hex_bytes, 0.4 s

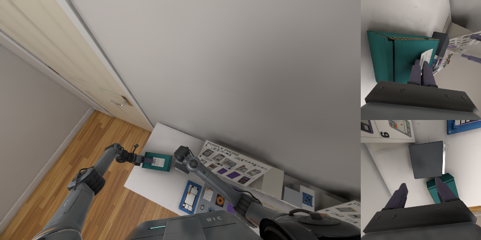R 8 871 64, 0 100 0, -39 0 -92, 72. L -220 956 41, 81 58 -12, 57 -82 -8, 9. Base. Head -7 69. Camera 1863, 0 93 36, 100 0 0

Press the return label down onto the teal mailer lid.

8008008008008008003BC7F77A770F800800800E69800800800800800
